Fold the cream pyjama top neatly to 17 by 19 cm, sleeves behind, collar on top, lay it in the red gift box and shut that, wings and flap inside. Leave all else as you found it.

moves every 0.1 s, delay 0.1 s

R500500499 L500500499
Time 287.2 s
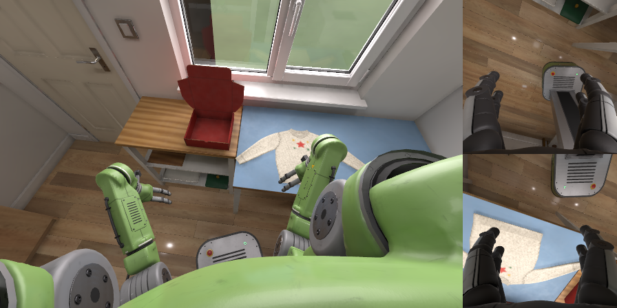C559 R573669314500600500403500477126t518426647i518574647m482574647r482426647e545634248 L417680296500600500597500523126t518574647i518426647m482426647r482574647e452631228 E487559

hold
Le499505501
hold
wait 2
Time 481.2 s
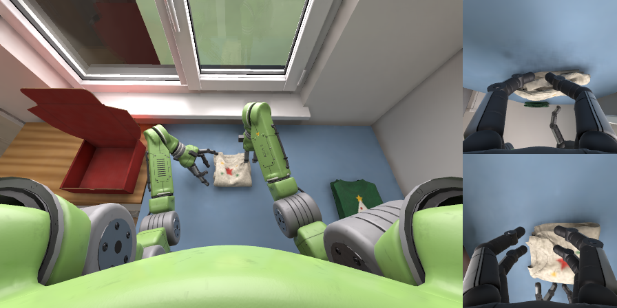C562 R522667336500600500500500400046t518469646i518531647m482531647r482469647e545619264 L477674321565574485523500597015t518515647i518484647m482426647r482574647e450638256 E500562

L498489502501497507500t500514500m500512500r500488500
L498487503501496510500m500511500r500489500
L499485505502495512500m500510500r500490500
L500486505502495512500m500510500r500490500
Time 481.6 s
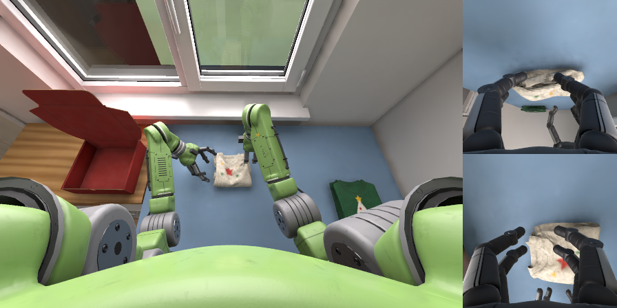C562 R522669336500600500500500400046t518469646i518531647m482531647r482469647e545620264 L476672323558581489518501598044t518530647i518470647m482438647r482562647e451637255 E500562

L500487506501495512500m500510500r500490500
L500489507501495513500m500510500r500490500
L501492507501494513500m500510500r500490500
Re500501500 L501494508502494513500m500511500r500489500e504491504
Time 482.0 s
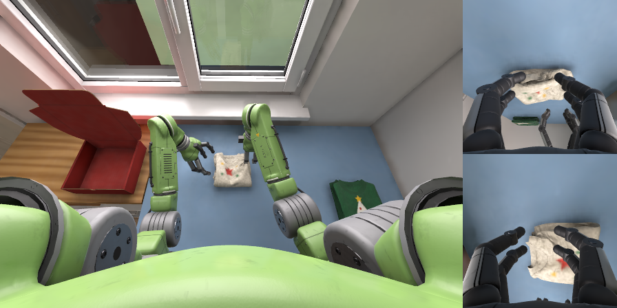C562 R522669336500600500500500400046t518469646i518531647m482531647r482469647e545620264 L475667326542590494510501599046t518531647i518469647m482449647r482550647e452634256 E500562

L501495508502495513500m500511500r500489500
L502497508501495512500m500511500r500489500
L504499509501496513500t500497499i500504499m500503499r500497499
L507501510501498514500t500490497i500515496m500512497r500488497
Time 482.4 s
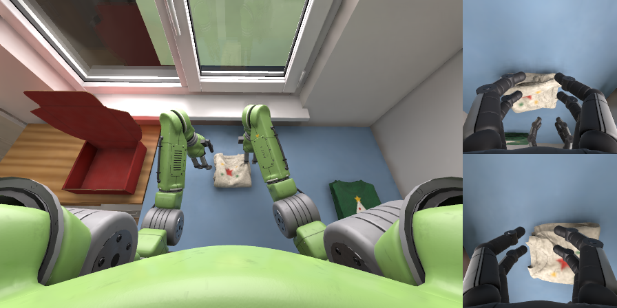C562 R522670336500600500500500400046t518469646i518531647m482531647r482469647e545621264 L475666330525597499502501600046t518531647i518469647m482463647r482537647e454632258 E500562

L511503510501500513500t500501500i500499500m500504500r500496500
L513505509501500511500
L511505507500500508500m500499501r500501501
L509503504500500506500
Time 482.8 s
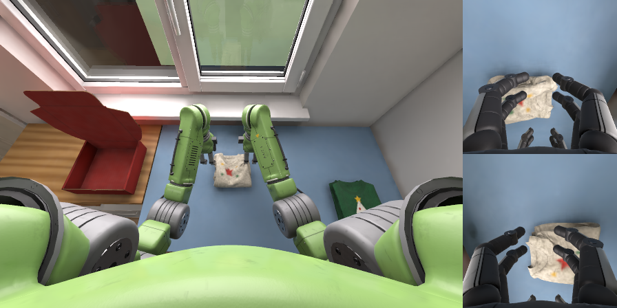C562 R522670336500600500500500400046t518469646i518531647m482531647r482469647e545621264 L479668334505600500500500600041t518529646i518472646m482469646r482531646e458631264 E500562

L504502501
hold
L500499499
hold
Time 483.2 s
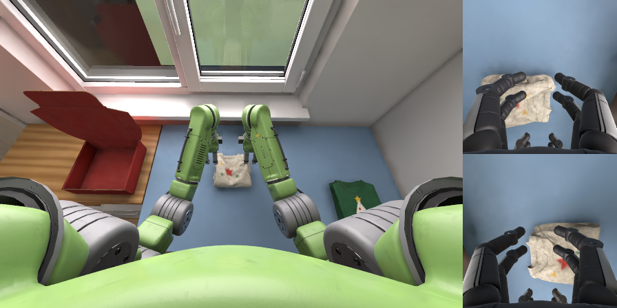C562 R522670336500600500500500400046t518469646i518531647m482531647r482469647e545621264 L481669336500600500500500600046t518531647i518469646m482469647r482531647e459630265 E500562

Rt500497500i500503500m500503500r500497500 Lt500503500i500497500m500498500r500502500
R500501499499500500500 L500502500499500500500
R499503499498500500500 L501504500r500502500
R498506499497500500500 L502506501498500500500
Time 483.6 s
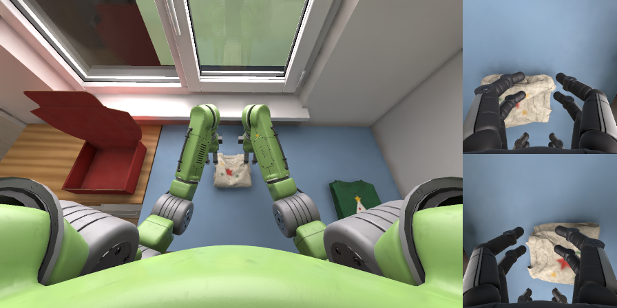C562 R522670336500600499500499400051t518467646i518533647m482533647r482467647e545621264 L481670336500600499500501600050t518533646i518467646m482467647r482533647e459630266 E500562

R498508498497500500500 L503509501496500500500
R498509499496500500500 L502511500495500500500
R498510499496500500500 L502511500496500500500
R499511499497500500500 L501511500497500500500
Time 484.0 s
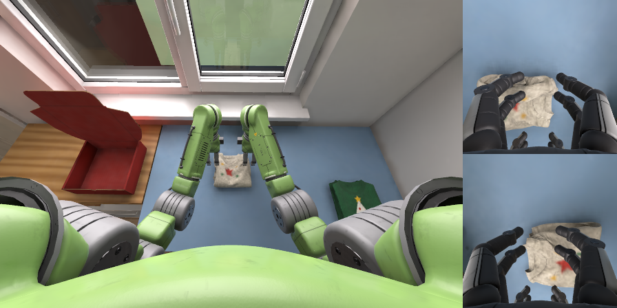C562 R521674336500600494500494400051t518466646i518534647m482534647r482466647e544621266 L482674336500600493500507600051t518534646i518467646m482467647r482533647e460630269 E500562

R500512499498500500500 L500512499
R500511499499500500500 L500512499499500500500
R500512499499500500500 L500512499
R500512499 L500512499
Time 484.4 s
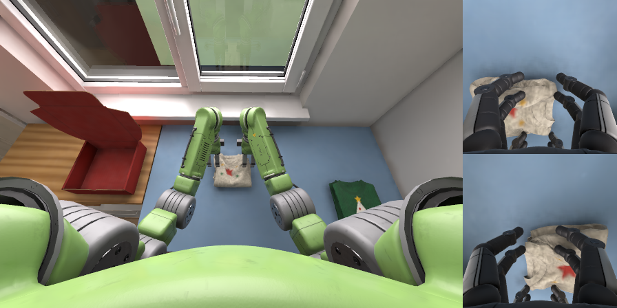C562 R521679336500600490500490400051t518466646i518534647m482534647r482466647e543622268 L482679336500600490500510600051t518534646i518467646m482467647r482533647e461632270 E500562

R500511499 L500511500500500500500
R500509499 L500508499
R500506500500500500500 L499506499
L499506499500500500500
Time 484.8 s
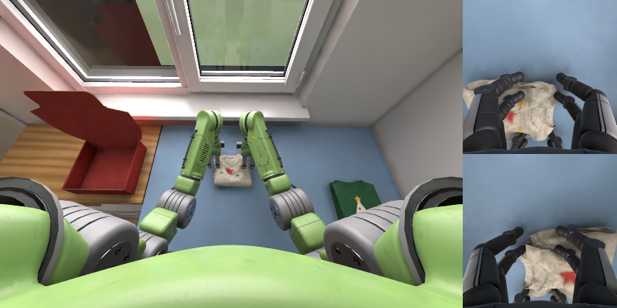C562 R521684336500599490500490401051t518466646i518534647m482534646r482466647e543624269 L482683337500599490500510599051t518534646i518467646m482466646r482533647e461633270 E500562

hold
hold
L500504498m500502502
R501501499
Rm500499501
